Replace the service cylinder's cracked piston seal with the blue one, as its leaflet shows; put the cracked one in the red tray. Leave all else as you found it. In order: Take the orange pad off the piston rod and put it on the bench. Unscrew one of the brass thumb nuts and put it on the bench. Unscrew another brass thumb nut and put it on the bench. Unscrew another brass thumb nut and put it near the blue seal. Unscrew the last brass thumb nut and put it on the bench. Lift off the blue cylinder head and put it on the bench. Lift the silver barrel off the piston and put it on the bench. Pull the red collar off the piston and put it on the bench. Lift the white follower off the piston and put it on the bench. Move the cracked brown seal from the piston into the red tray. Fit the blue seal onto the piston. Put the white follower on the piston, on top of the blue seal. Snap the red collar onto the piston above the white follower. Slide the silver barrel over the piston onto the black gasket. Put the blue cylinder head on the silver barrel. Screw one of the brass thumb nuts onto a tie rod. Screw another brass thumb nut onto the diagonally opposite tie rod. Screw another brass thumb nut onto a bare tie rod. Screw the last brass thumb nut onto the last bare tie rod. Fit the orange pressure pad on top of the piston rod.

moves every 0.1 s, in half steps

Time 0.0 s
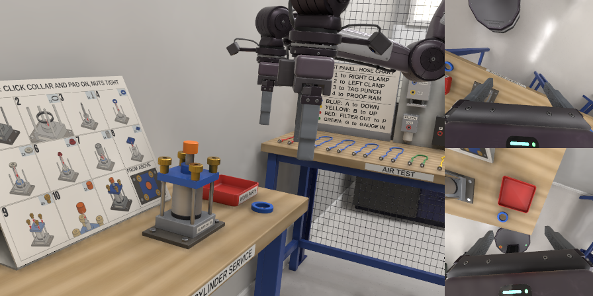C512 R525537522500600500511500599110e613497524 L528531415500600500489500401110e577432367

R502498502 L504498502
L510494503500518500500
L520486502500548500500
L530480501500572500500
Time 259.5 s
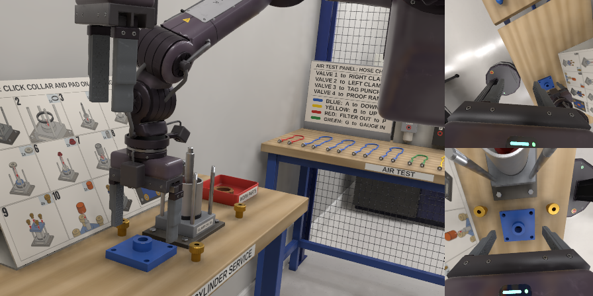C512 R470574434500600500589500454100e523464470 L467515378500600500447500585062e488437308

hold
R504504500
R504526500e496532498
R502546502500498502500e500558500
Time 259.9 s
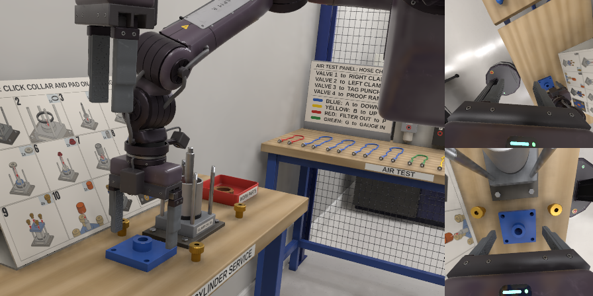C512 R470577434500600500589500453100e523466470 L467515378500600500447500585062e488437308

R502544504e500552498
R504532504e501534494
R504516500e501518494
Re500508496
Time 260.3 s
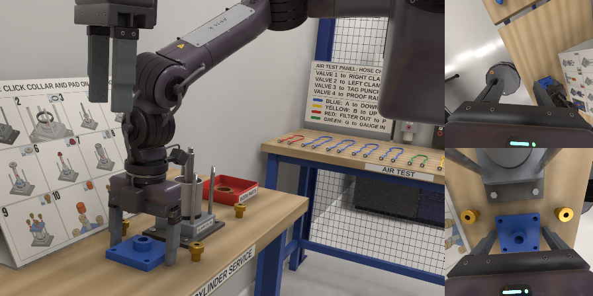C512 R470585435500600500589500454100e523474470 L467515378500600500447500585062e488437308

hold
hold
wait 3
R504498502
hold
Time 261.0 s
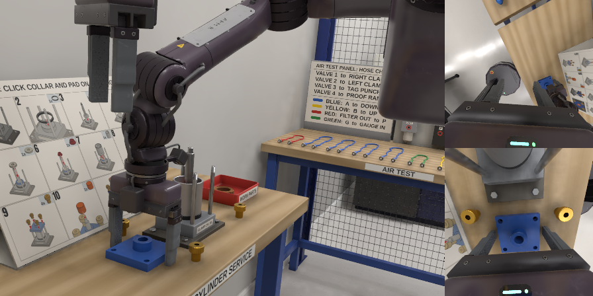C512 R470584435500600500589500454100e523474470 L467515378500600500447500585062e488437308

hold
hold
R502498500500500500460
R502498500500500500460
R504500500500500500460
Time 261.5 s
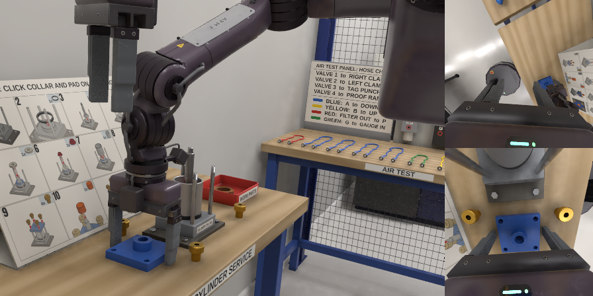C512 R470584435500600500589500454100e523474470 L467515378500600500447500585062e488437308

hold
hold
R502498502500500500460
R502498502500500500490
R504498500500500500490
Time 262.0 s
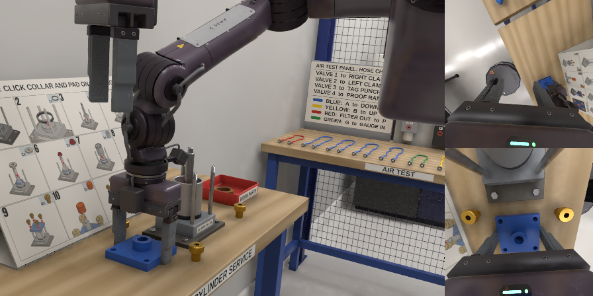C512 R470585435500600500589500454084e523475470 L467515378500600500447500585062e488437308

R504498500500500500490
hold
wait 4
R502486500
R504470500500504500500
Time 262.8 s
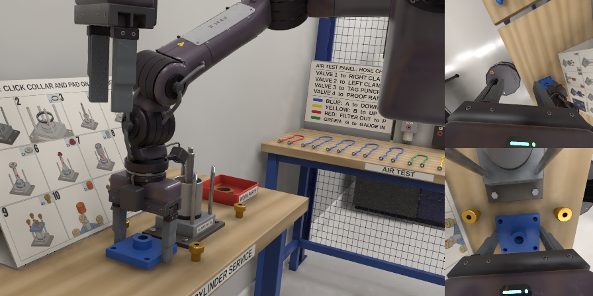C512 R470584435500600500589500454083e523474470 L467515378500600500447500585062e488437308

R504440502500526500500
R506414505498550500500
R507402509500562500500
R511402515500564500500
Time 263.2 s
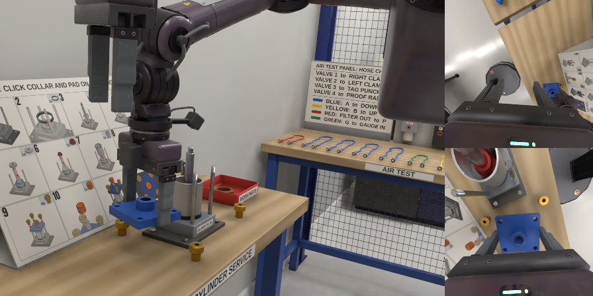C512 R471567436500600500570500428084e525467477 L467515378500600500447500585062e488437308

R512404521500564500500e515454531
R515408529500564500500e520436528
R525414538500564500500e527432533
R531422553500564500500e535438539
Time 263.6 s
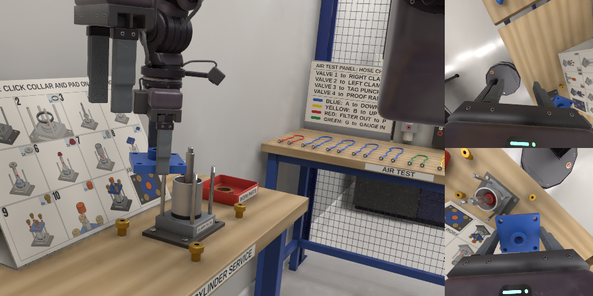C512 R474548442499600500527501404084e530454485 L467515378500600500447500585062e488437308

R538438566498564500500e542444546
R543456576498564498500e548458550
R543474578500562498500e548480552
R540492572500556500500e544486544
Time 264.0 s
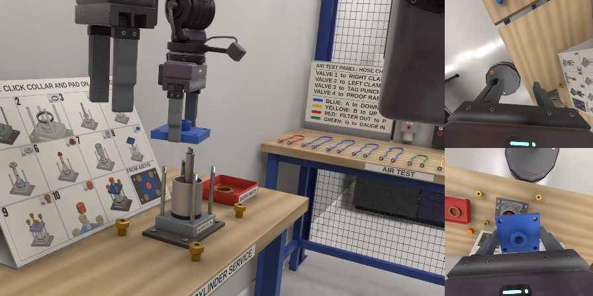C512 R483538460500600500474500404084e541444497 L467515378500600500447500585062e488437308

R530512551500546500500e528496529
R518528528500534500500e509516517
R509532511500518500500e495520506
R504524504
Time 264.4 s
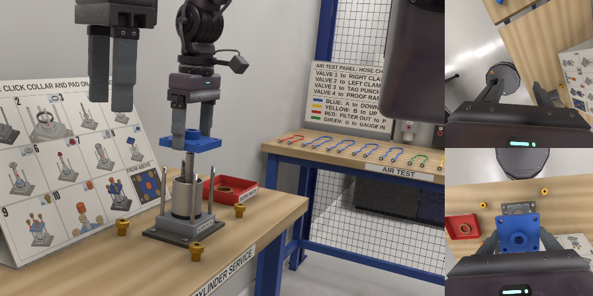C512 R486544465500600500454500411083e545446502 L467515378500600500447500585062e488437308

R502512500
hold
hold
hold
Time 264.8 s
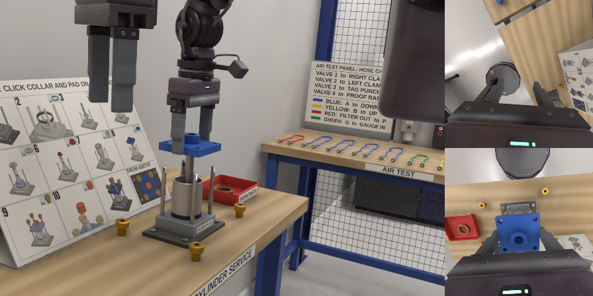C512 R486545465500600500454500411083e545447502 L467515378500600500447500585062e488437308

R502508500
R502520500
R504526500
R504524500
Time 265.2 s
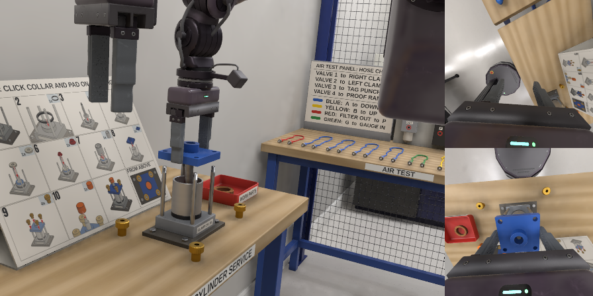C512 R486549465500600500454500411083e544449502 L467515378500600500447500585062e488437308

R502524500
R504524500
R504524500
R502524500
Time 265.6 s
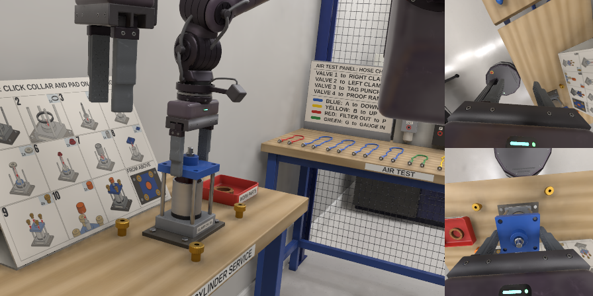C512 R486556465500600500454500411083e543452502 L467515378500600500447500585062e488437308

R502522502
R502516502
R502508500
hold
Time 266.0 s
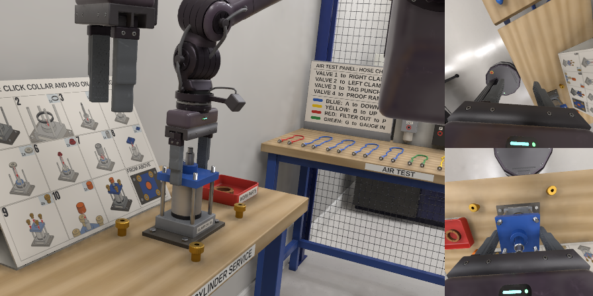C512 R486559465500600500454500411083e542455501 L467515378500600500447500585062e488437308

hold
R502500500500500500517
hold
hold
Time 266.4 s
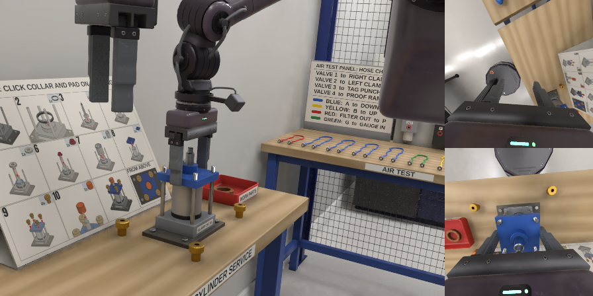C512 R486559465500600500454500411083e541455501 L467515378500600500447500585062e488437308

hold
hold
R504500502
R504494502
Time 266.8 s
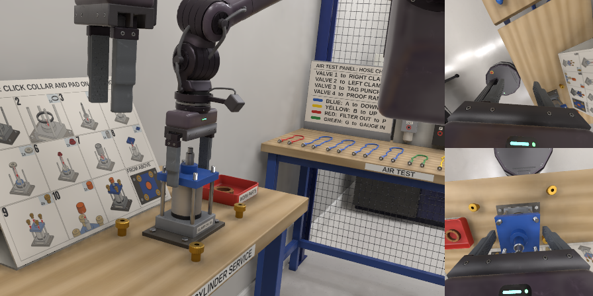C512 R486559465500600500454500411100e541455501 L467515378500600500447500585062e488437308

R504464500
R503434506500504500500
R501438534500516500500
R496462566500528500500
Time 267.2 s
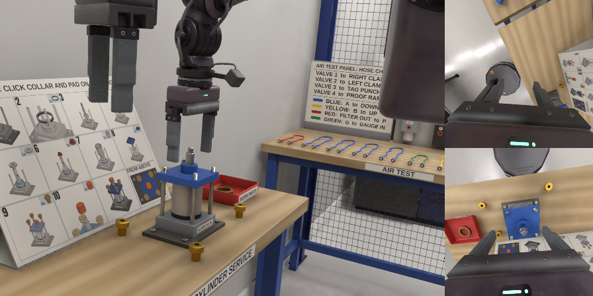C512 R486548470500600500447500415100e545450503 L467515378500600500447500585062e488437308

R492500588500532500500e518504518
R491536596500534500500e511520515
R492560588500534500500
R493570574500534500500
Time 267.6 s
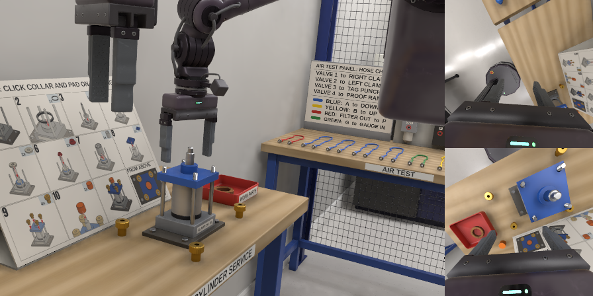C512 R483557490501600500427500432100e548454507 L467515378500600500447500585062e488437308

R497574552500530500500
R499570528502524502500
R501552512502518502500
R502532504500512502500
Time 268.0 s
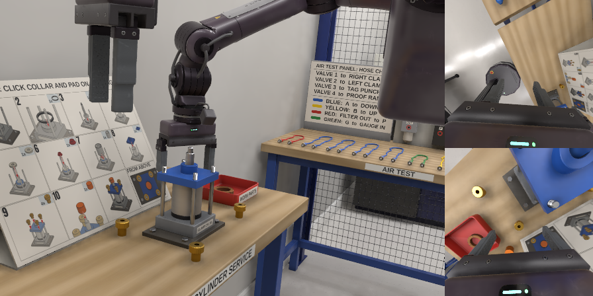C512 R483570496500600500417500445100e547463508 L467515378500600500447500585062e488437308

R502516502
R504504500500502500500
R502498500
hold
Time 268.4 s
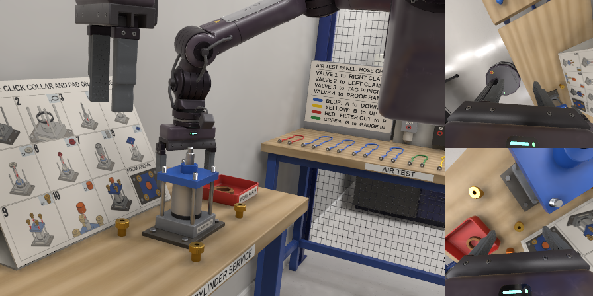C512 R483572496500600500415500447100e547465508 L467515378500600500447500585062e488437308

hold
hold
hold
R504498498
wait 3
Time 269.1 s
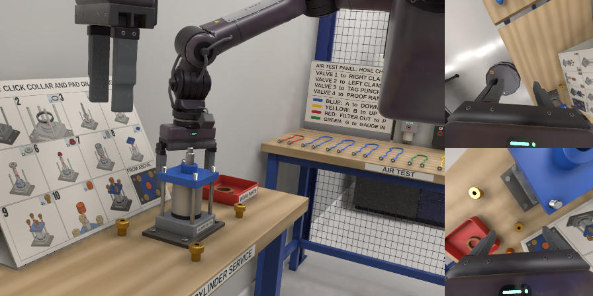C512 R483572496500600500415500447100e547465508 L467515378500600500447500585062e488437308

R504524498500500500460
R504550498500500500460
R504548498500500500460
R502530500
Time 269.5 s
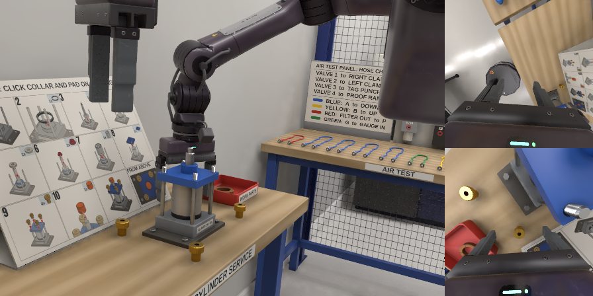C512 R483580495500600500415500447095e545470507 L467515378500600500447500585062e488437308

R504514500502500502460
R504504498502500502460
R502498500500500500472
R502498500
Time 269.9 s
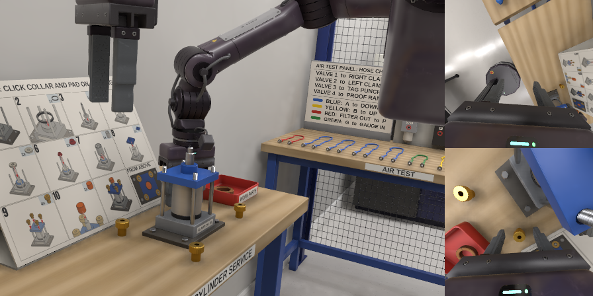C512 R483582495500600500415500447060e545471506 L467515378500600500447500585062e488437308

hold
hold
hold
R504498500500500500462
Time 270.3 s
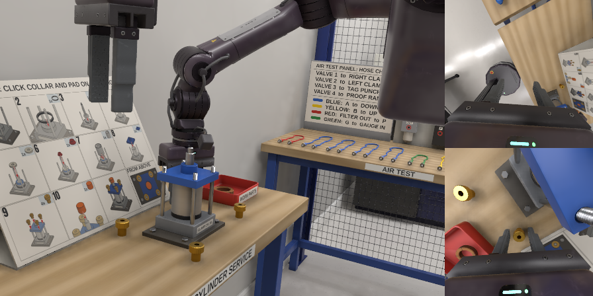C512 R483582495500600500415500447038e545471506 L467515378500600500447500585062e488437308

hold
hold
hold
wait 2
R502488500
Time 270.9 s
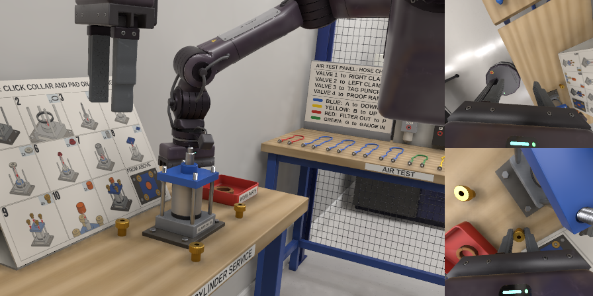C512 R483582495500600500415500447023e545471506 L467515378500600500447500585062e488437308

R502474500500494502500
R502458498500464502500
R506448497500430500500
R509444491500414498500e500458498
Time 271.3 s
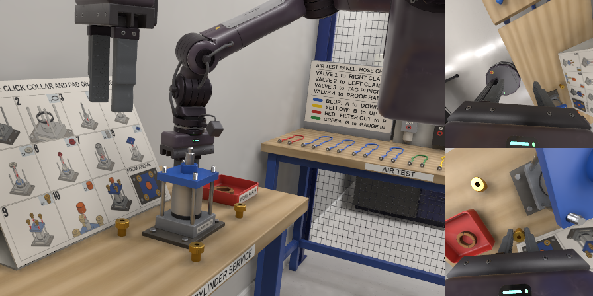C512 R483574495499600500433500425023e546464507 L467515378500600500447500585062e488437308

R509444487500412498500
R512446481500410500500e506468501
R514448477500408500500e512466503
R516450475500410500500
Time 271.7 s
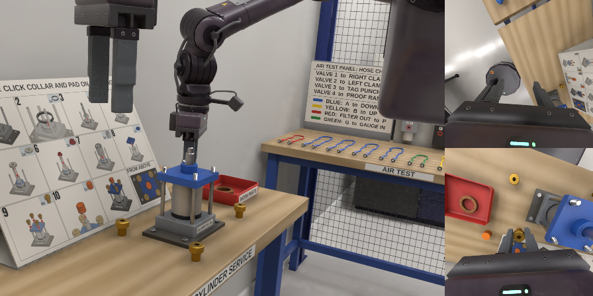C512 R485562491500600500497500400023e549456508 L467515378500600500447500585062e488437308

R518452474500410500500
R521456470500410500500e506470497
R521456468500410500500e506476497
R521458466500410498500
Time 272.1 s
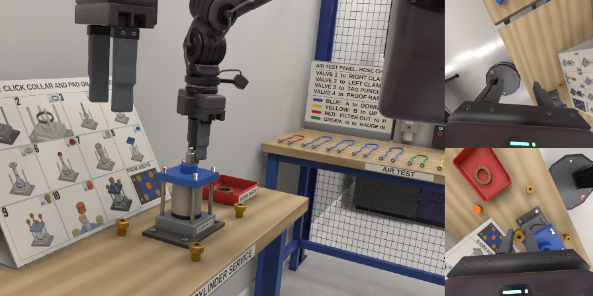C512 R489552484499600500562501421023e551447508 L467515378500600500447500585062e488437308

R521460464500410498500
R521462462500410500500
R524464460498410500500
R526470460498410500500
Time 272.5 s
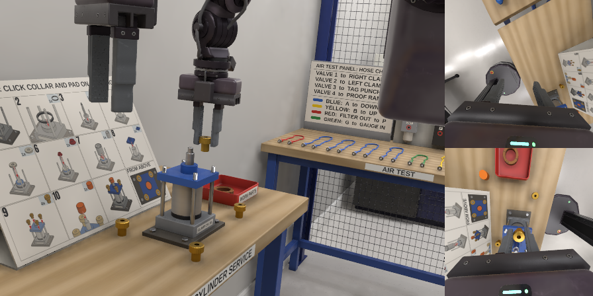C512 R493544476500600500598500479023e553438505 L467515378500600500447500585062e488437308

R524482460500416500500
R519502472500428500500e490480479
R511520485500444500500
R507530495500470500500
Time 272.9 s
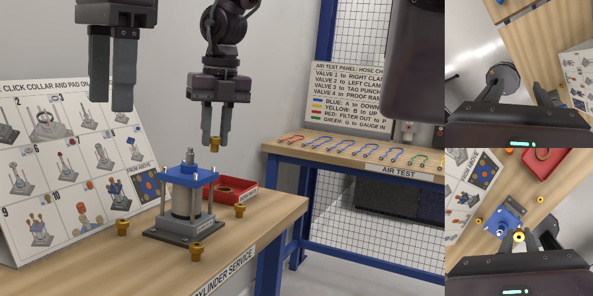C512 R497543470500600500595500530023e552434502 L467515378500600500447500585062e488437308

R504534500
R502522500
hold
R504498500500500500500
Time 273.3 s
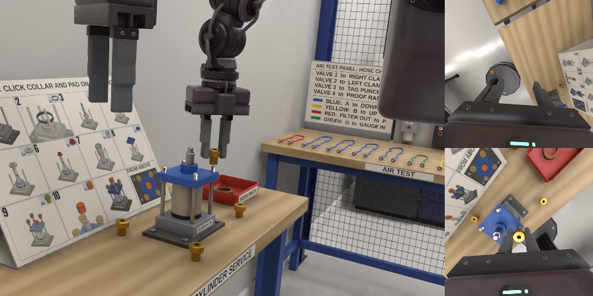C512 R497549469500600500593500538023e550436502 L467515378500600500447500585062e488437308

hold
hold
R502504502
R502510502
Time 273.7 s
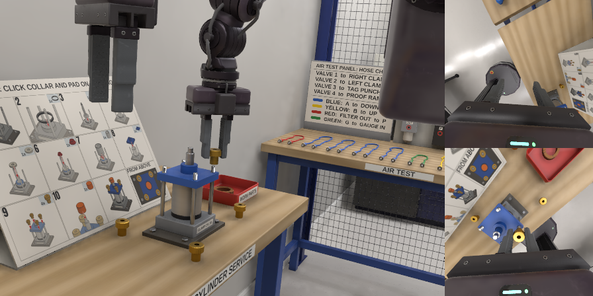C512 R497549469500600500593500538023e550437502 L467515378500600500447500585062e488437308

R502514500
R502512500500508500500
R504506500500544500500
R504500500500582502500
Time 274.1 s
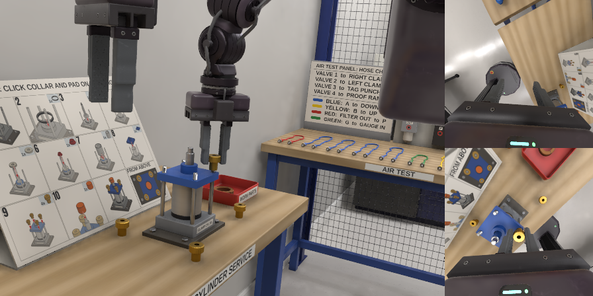C512 R497552469500600500597500524023e549439502 L467515378500600500447500585062e488437308

R504500500500600502500
R504500500500604502500
R504500498500602502500
R504500498500602502500e503524512
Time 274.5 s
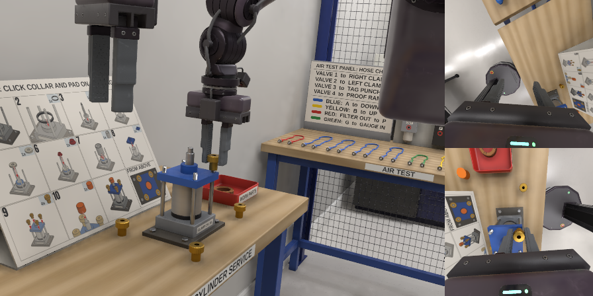C512 R497552469500600500586500449023e550445506 L467515378500600500447500585062e488437308

R504500498500604502500
R504500498500604502500
R502500498500602502500
R502500498500602500500e499520506
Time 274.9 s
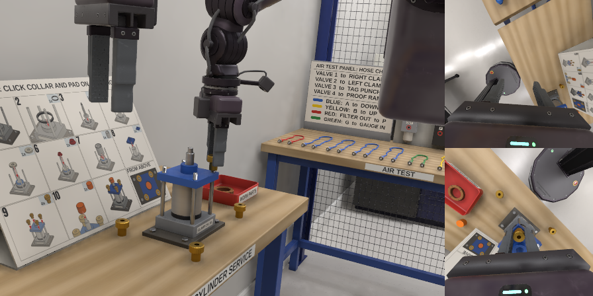C512 R498552469500600500524500403023e552451509 L467515378500600500447500585062e488437308

R502500498500604500500
R502500498500604500500
R500500498500604500500
R500500498500602500500e494508497
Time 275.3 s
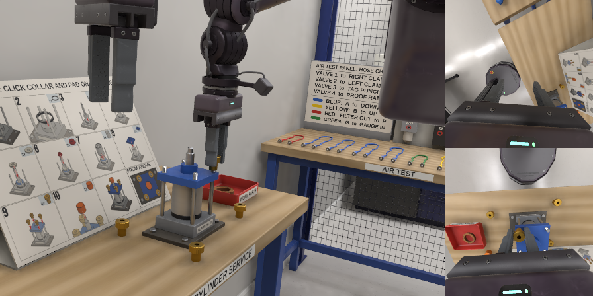C512 R498552468500600500456500410023e552455511 L467515378500600500447500585062e488437308

R500500500500602500500e494496495
R500500500500604500500
R500500500500604500500e496496496
R500500500500604500500
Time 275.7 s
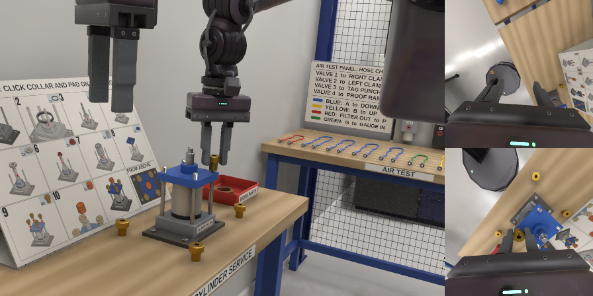C512 R497552468500600500405500468023e552455510 L467515378500600500447500585062e488437308

R500500502500604500500e496504498
R500500502500602500500e494496495
R502500502500602500500
R502500502500604500500e496504498
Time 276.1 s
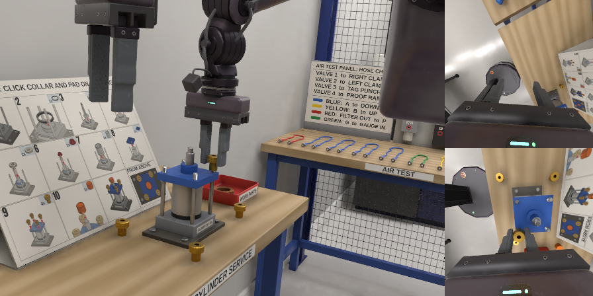C512 R497552468500600500416500554023e551456510 L467515378500600500447500585062e488437308

R502500502500604500500e495492493
R502500502500600500500
R502500502500590500500e496504498
R504500502500576500500e496494496
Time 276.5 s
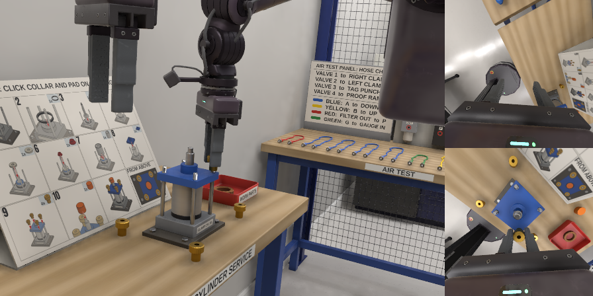C512 R496552468500600500475500597023e551455510 L467515378500600500447500585062e488437308

R504500502500544500500
R504500500500514500500
hold
hold
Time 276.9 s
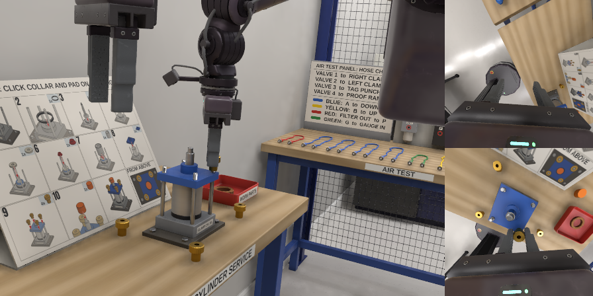C512 R496552469500600500495500600023e551455510 L467515378500600500447500585062e488437308

R504500500500500500510
hold
hold
hold
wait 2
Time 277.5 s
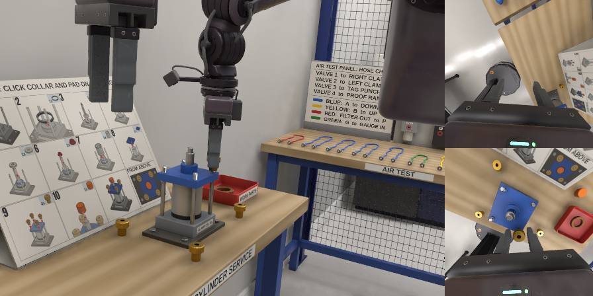C512 R497552469500600500495500600033e551455510 L467515378500600500447500585062e488437308

R502498500500476500500
R502498500500434500500
R502498500500406500500e495480491
R502498500500398500500
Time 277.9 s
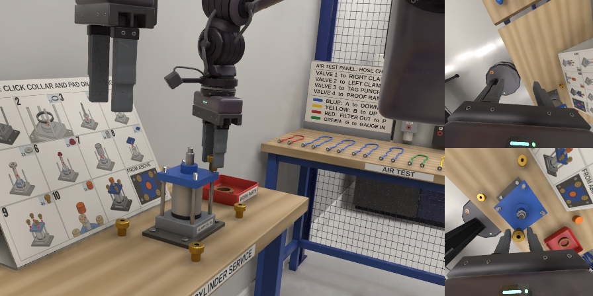C512 R497552469500600500445500583033e551452509 L467515378500600500447500585062e488437308

R502498500500396500500e495476490
R504498500500396500500
R504498500500398500500e495474488
R504500500500398500500
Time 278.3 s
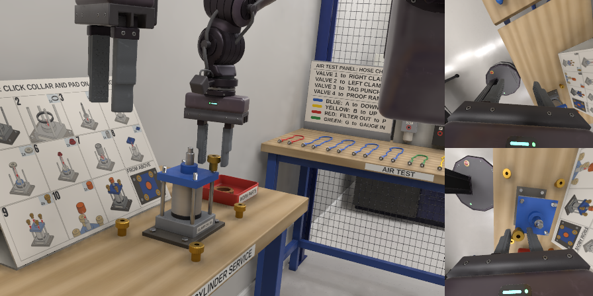C512 R497552468500600500402500519033e550447507 L467515378500600500447500585062e488437308

R502498502500396502500
R502498502500396502500e495472484
R504498500500398500500e495482488
R504498500500398500500e496498496
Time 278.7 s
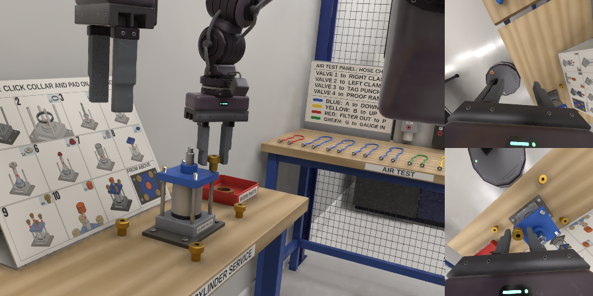C512 R497552468500600500417500444033e549442504 L467515378500600500447500585062e488437308

R504500500500396500500e498502500
R502498502500396500500e498502500
R504498500500398500500e498502500
R504498500500398500500e498502500
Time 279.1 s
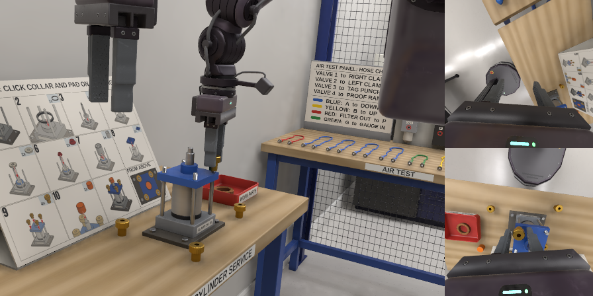C512 R497552469500600500482500402033e549442504 L467515378500600500447500585062e488437308

R504500500500398500500e498502500
R502500500500398500500e498504500
R502498500500396500500e500502500
R502498500500396500500e500504502
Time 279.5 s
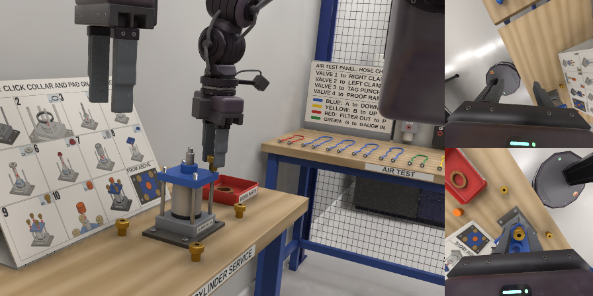C512 R497552469500600500558500418033e549442504 L467515378500600500447500585062e488437308

R504498500500396500500
R504500500500396500500e498498498
R504498500500398500500
R504498502500398500500e500504502
